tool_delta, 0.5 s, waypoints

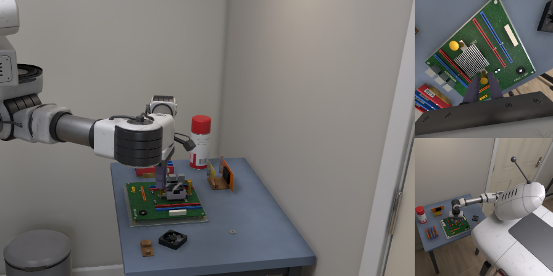R -94 654 1316, 0 100 0, -18 0 -98, 21. Base. Camera 725, 2 36 93, 100 -6 0

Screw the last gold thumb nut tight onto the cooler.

R500500500500501369500
